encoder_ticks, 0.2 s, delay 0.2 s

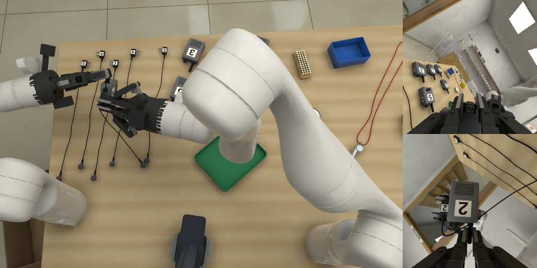R joints 69 49 16 134 -157 86 31, 281 226 199, 17 97 -18, -76 2 -65, 8. L joints -87 83 -48 131 -36 46 96, 351 266 196, 34 -93 9, -50 -10 86, 23. Camera -7 -24 922, 32 4 -95, 14 -99 0
2833,2602,2232,3567,263,3021,2397,8,1054,2987,1498,3538,1643,2567,3140,23

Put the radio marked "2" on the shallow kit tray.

2829,2598,2229,3565,263,3012,2387,0,1054,2979,1501,3537,1650,2573,3135,14
